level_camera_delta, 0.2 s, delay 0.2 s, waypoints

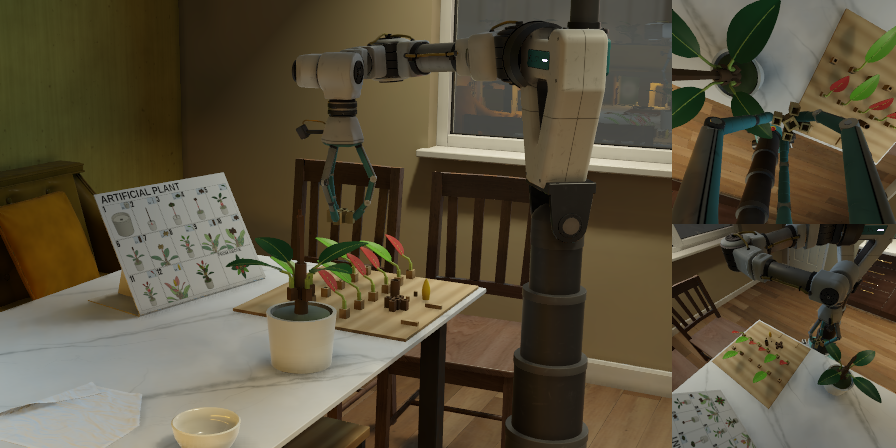R 17 419 1957, 1 100 -1, 56 0 83, 38, tips 0 -24 199, 22 13 200, -23 13 199. Base. Camera 698, 0 22 98, 100 -1 0

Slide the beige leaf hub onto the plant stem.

R443433418500492499485t500506498i493495498m507496498 B500501500
